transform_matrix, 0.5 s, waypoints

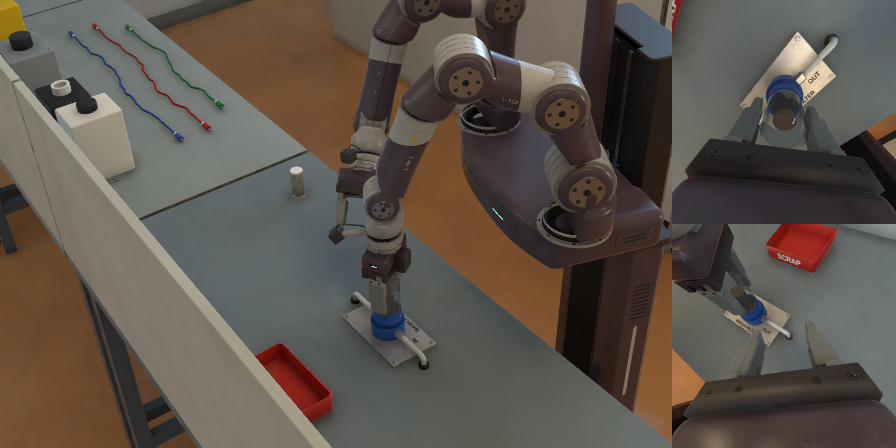R 397 -43 960, 37 64 -68, 86 -51 -1, 58. L 386 102 915, 1 0 -100, -66 -75 0, 58. Base. Camera 759 1354 2082, -18 -78 -60, -96 27 -7
right matrix: 0.348 0.861 0.371 0.397 0.580 -0.509 0.636 -0.043 0.736 -0.006 -0.677 0.960; gripper: 0.058
left matrix: 0.749 -0.663 0.006 0.386 -0.663 -0.749 0.001 0.102 0.004 -0.004 -1.000 0.915; gripper: 0.058
base: 0.000 0.000 0.000

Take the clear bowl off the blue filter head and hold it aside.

right matrix: 0.348 0.861 0.371 0.397 0.580 -0.509 0.636 -0.043 0.736 -0.006 -0.676 0.960
left matrix: -0.276 -0.961 0.005 0.386 -0.961 0.276 -0.003 0.102 0.002 -0.006 -1.000 0.915
